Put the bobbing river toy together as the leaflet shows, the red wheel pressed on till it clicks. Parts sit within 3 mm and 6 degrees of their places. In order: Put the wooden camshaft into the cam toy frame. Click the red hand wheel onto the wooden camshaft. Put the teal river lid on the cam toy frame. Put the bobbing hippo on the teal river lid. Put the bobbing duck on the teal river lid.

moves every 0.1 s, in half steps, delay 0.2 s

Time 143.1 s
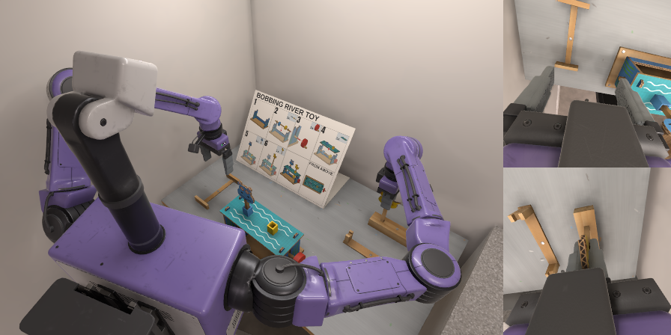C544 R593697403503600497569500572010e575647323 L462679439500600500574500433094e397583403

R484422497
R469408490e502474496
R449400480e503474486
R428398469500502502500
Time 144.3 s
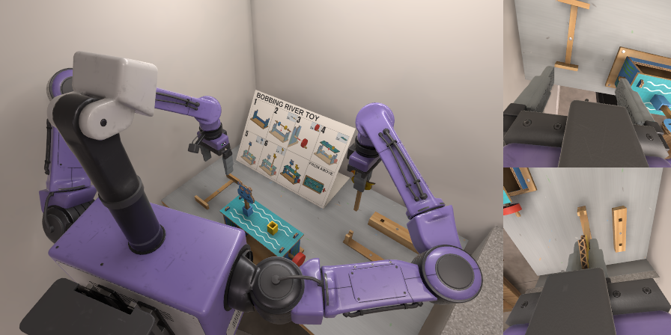C544 R562662393503600499569499572010e576635316 L462679439500600500574500433094e397583403

R350464459e496474528
R350468461
R348472465500500504500
R348482471
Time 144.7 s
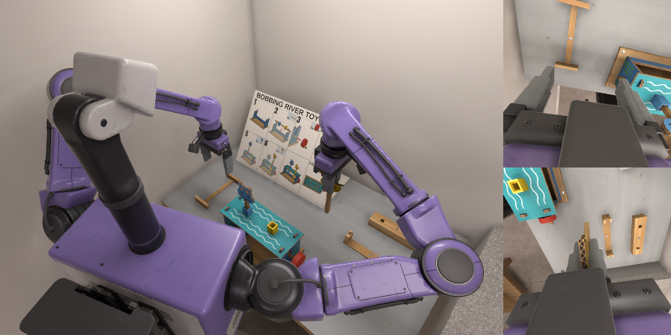C544 R539656387502600500570499572010e575631317 L462679439500600500574500433094e397583403

R351494478
R369508485e479472575
R390520490e479486573
R422526495e486498553
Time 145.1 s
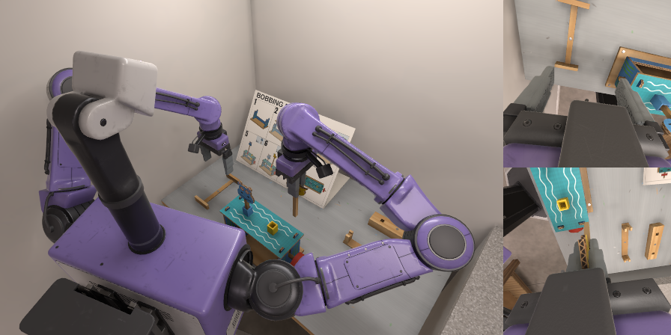C544 R516653383501600500570499572010e573624325 L462679439500600500574500433094e397583403

R450528497
R474520498
R488512499502500502500
hold
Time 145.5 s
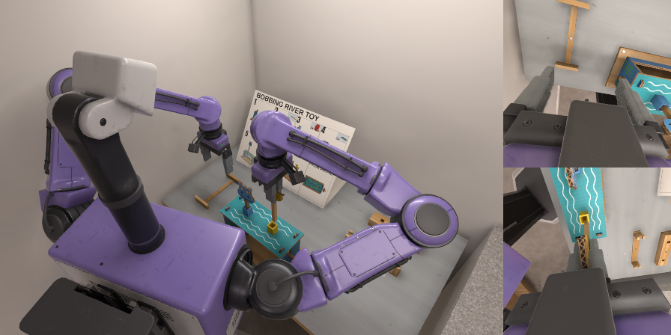C544 R504656382501600499570500572010e571622335 L462679439500600500574500433094e397583403

hold
hold
hold
R500506500
R500514498500498500500
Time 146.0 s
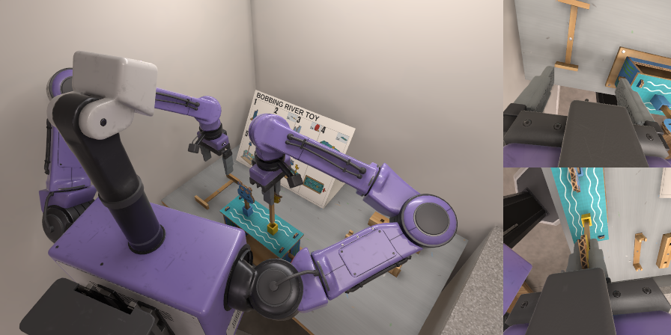C544 R503658382500600500570500572010e571623336 L462679439500600500574500433094e397583403

R500524498
R500534498
R500548500
R500562500
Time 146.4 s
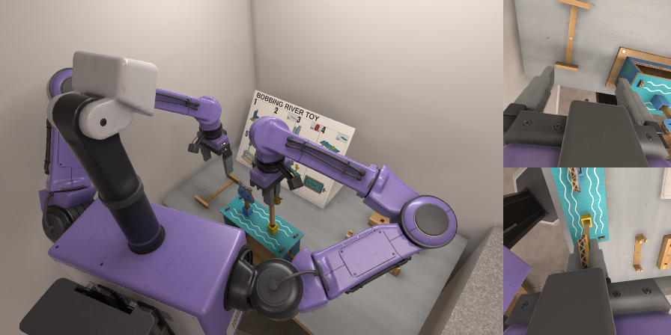C544 R503660381500600500569500572010e571624335 L462679439500600500574500433094e397583403

R500572500e508544501
R500576500e508550501
R500564500
R500548500
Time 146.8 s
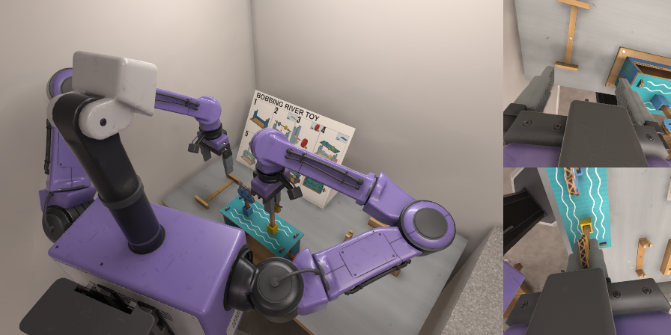C544 R503669382500600500569500572010e572628335 L462679439500600500574500433094e397583403

hold
hold
hold
hold
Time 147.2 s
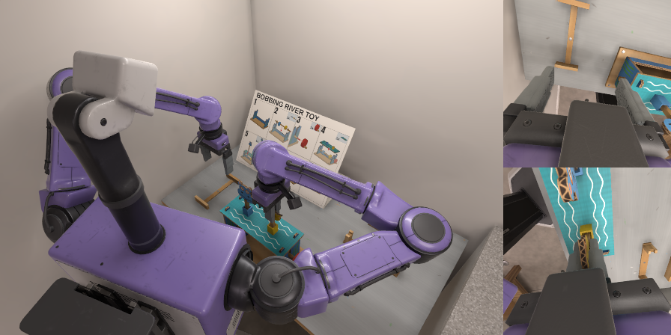C544 R503676382500600500569500572010e572634336 L462679439500600500574500433094e397583403

R500500500500500500526
hold
hold
hold
R500498500
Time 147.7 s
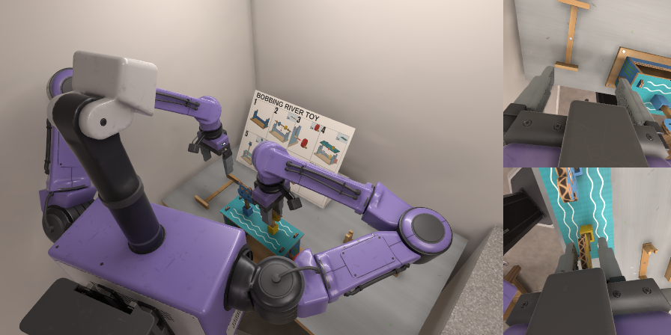C544 R503677382500600500569500572036e573634335 L462679439500600500574500433094e397583403

R500482500
R500462500
R500434500
R502412498e494450496
R514396495e495448486
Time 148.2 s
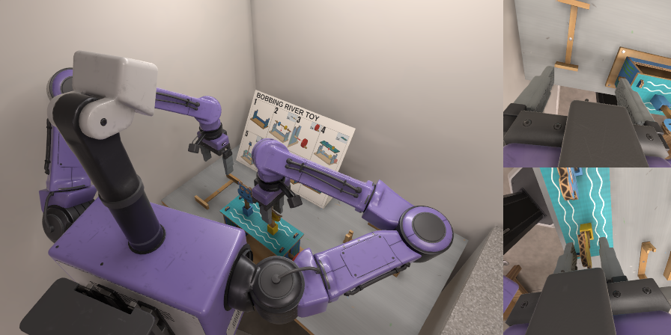C544 R504674382500600500569500572036e572633335 L462679439500600500574500433094e397583403

R531392492500500500540e498452472
R549402487500500500540e503462454
R563418484500500500540e508476442
R567440485500500500525e510490441
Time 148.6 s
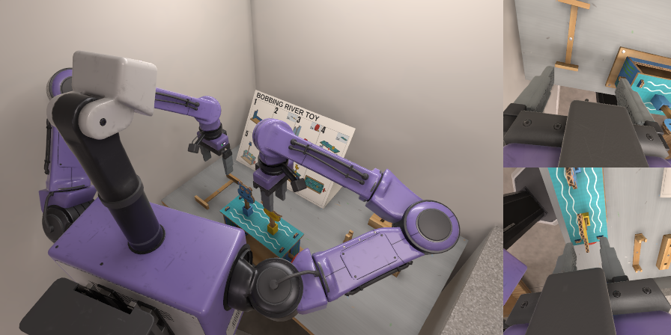C544 R506658381500600500569500572053e572625334 L461679439500600500574500433094e397583403

R561460486e507498450
R543478491
hold
hold
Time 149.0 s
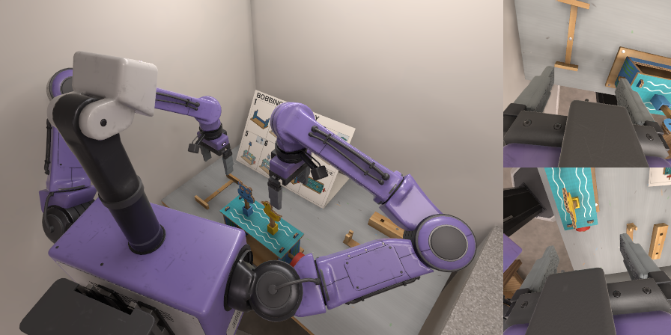C544 R516649379499600501569500572094e573623325 L462679439500600500574500433094e397583403

hold
hold
hold
hold
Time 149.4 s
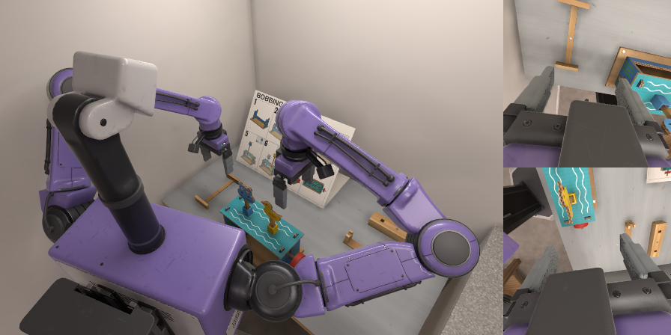C544 R518648378500600500569500572094e573623323 L462679439500600500574500433094e397583403

hold
hold
hold
hold
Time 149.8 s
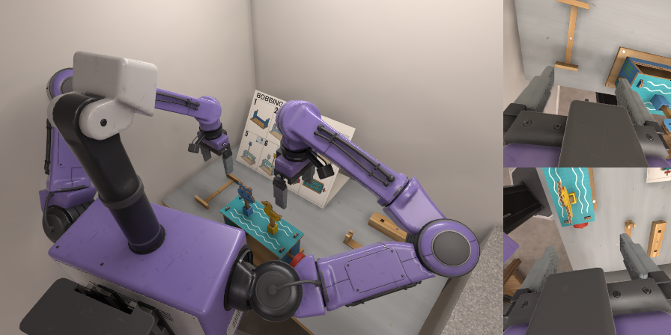C544 R518648378500600500569500572094e573623323 L462679439500600500574500433094e397583403

hold
hold
hold
hold
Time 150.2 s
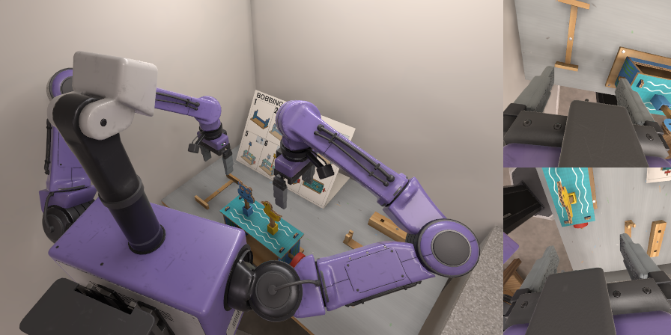C544 R518648378500600500569500572094e573623323 L462679439500600500574500433094e397583403

done
